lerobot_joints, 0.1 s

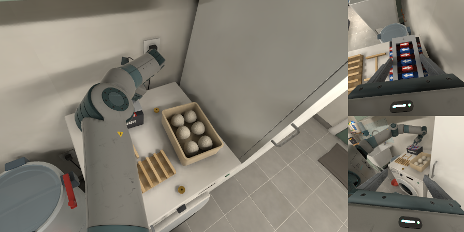R joints 15 65 36 129 -46 86 4, 362 -315 341, 23 87 -43, 85 -40 -34, 128. L joints 100 20 -125 50 90 -105 -43, 724 419 107, -27 62 -73, 92 39 -1, 99. Torso joints 661. Base. Camera 241 261 701, 59 -14 -79, -4 -99 14
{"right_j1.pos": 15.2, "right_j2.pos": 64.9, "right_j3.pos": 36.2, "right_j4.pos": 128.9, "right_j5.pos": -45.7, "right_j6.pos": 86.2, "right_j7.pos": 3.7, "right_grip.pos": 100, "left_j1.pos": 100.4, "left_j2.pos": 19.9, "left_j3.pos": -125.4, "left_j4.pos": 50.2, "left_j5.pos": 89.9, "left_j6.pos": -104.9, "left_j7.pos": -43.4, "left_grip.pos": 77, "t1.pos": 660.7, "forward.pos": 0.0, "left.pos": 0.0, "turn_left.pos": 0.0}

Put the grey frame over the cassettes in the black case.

{"right_j1.pos": 15.2, "right_j2.pos": 64.8, "right_j3.pos": 36.2, "right_j4.pos": 128.9, "right_j5.pos": -45.7, "right_j6.pos": 86.2, "right_j7.pos": 3.7, "right_grip.pos": 100, "left_j1.pos": 99.6, "left_j2.pos": 19.7, "left_j3.pos": -125.3, "left_j4.pos": 49.8, "left_j5.pos": 89.6, "left_j6.pos": -104.4, "left_j7.pos": -43.3, "left_grip.pos": 66, "t1.pos": 660.8, "forward.pos": 0.1, "left.pos": -0.1, "turn_left.pos": 0.0}
